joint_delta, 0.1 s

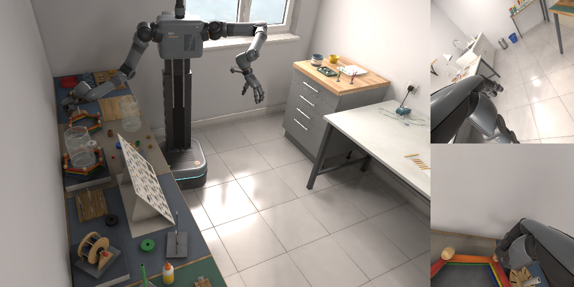R joints -6 24 36 80 -17 -79 78, 265 -727 82, -2 -7 -100, -37 -92 7, 0, tips 17 44 122, 24 52 125, 6 47 123, -13 42 58. L joints 50 91 -55 111 -122 67 -108, 543 343 270, 0 0 -100, -87 -50 0, 96, tips 17 13 122, 29 -106 123, 6 -107 125, -18 -107 121. Torso joints 772. Base. Camera 2043 -313 1143, -76 23 -61, 25 97 6

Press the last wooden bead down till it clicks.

R500500501502502495495500t502511496i499491497m500496498r500500500 L501501501500501500499500 B500500500
